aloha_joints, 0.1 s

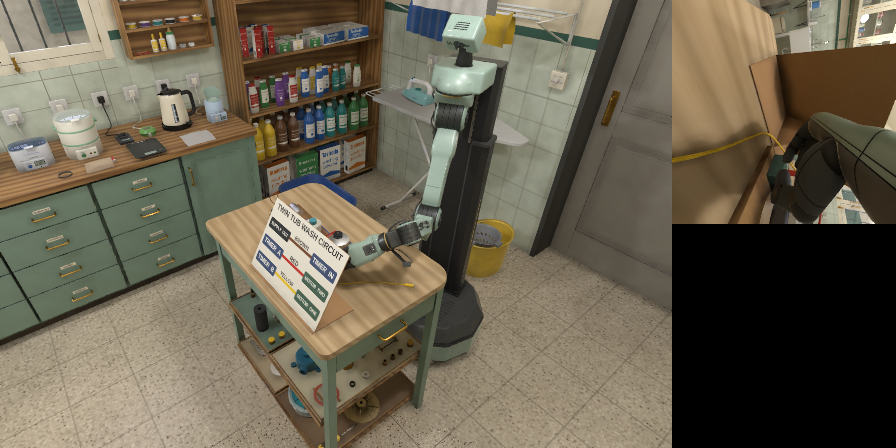R joints -12 26 94 -56 -93 -2, 666 -85 64, -21 -70 -68, 94 -34 6, 4, tips 22 40 128, 24 73 131, 8 53 89, -13 49 80. Torso joints 566. Base. Camera 1652 574 1077, -66 -48 -58, -58 81 -1
[-0.202, 0.445, 1.647, -0.978, -1.618, -0.028, 0.03, 0.022, 0.040, 0.128, 0.024, 0.073, 0.131, 0.008, 0.053, 0.089, -0.013, 0.049, 0.080, 0.566, 0.000, 0.000, 0.000]

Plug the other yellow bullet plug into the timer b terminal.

[-0.196, 0.355, 1.852, -0.779, -1.597, -0.110, 0.03, 0.022, 0.039, 0.128, 0.024, 0.072, 0.131, 0.008, 0.053, 0.090, -0.013, 0.049, 0.080, 0.566, 0.000, 0.000, 0.000]
